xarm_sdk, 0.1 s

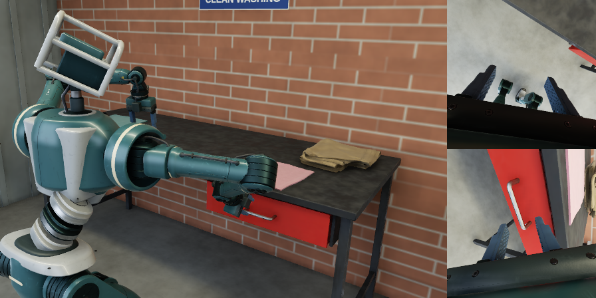R 491 -311 765, 82 0 -57, 57 -8 82, 45. L 467 173 995, 17 4 -98, 25 -97 0, 81. Base. Camera -672 -945 1377, 81 52 -29, 55 -84 3
right.set_servo_cartesian([491.4, -311.4, 764.9, 124.9, -3.6, 87.3])
right.set_gripper_position(345)
left.set_servo_cartesian([467.1, 172.7, 994.9, 179.9, -10.1, 14.5])
left.set_gripper_position(627)
base.move(0.0, 0.0, 0.0)

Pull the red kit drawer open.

right.set_servo_cartesian([497.6, -311.4, 741.5, 122.6, -0.2, 90.4])
left.set_servo_cartesian([457.6, 170.0, 991.9, 179.9, -10.1, 15.0])
